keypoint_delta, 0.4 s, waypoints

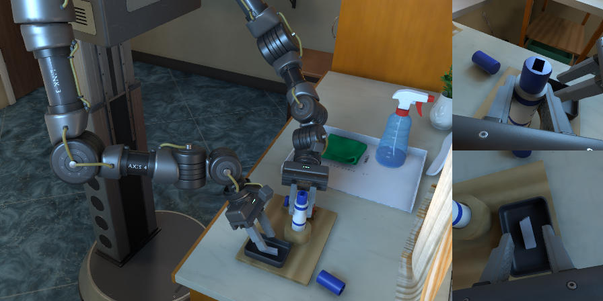R 95 771 740, 47 85 -24, -45 0 -89, 37. L 178 723 786, -21 36 -91, -97 0 22, 31. Base. Camera 827, 0 57 82, 100 0 0

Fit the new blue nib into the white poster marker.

R496492515507495496507495496 L500500500530500493470500507
